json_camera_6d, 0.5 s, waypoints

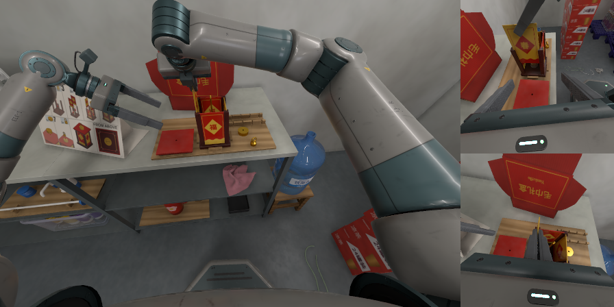R -130 -236 545, -9 -3 100, 99 -9 8, 2. L -255 -140 538, 72 24 65, 33 70 -63, 128. Base. Camera 1350, 0 -67 -74
{"right": {"position": [-0.130, -0.236, 0.545], "rotation": [-0.089, -0.995, -0.039, 0.992, -0.092, 0.085], "gripper": 0.002}, "left": {"position": [-0.255, -0.140, 0.538], "rotation": [0.609, -0.669, -0.427, 0.327, 0.702, -0.632], "gripper": 0.128}, "base": [0.000, 0.000, 0.000]}

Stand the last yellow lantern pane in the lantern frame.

{"right": {"position": [-0.130, -0.179, 0.607], "rotation": [-0.088, -0.995, -0.046, 0.992, -0.092, 0.087], "gripper": 0.000}, "left": {"position": [-0.256, -0.139, 0.538], "rotation": [0.605, -0.669, -0.431, 0.331, 0.704, -0.628], "gripper": 0.128}, "base": [-0.001, 0.000, 0.000]}
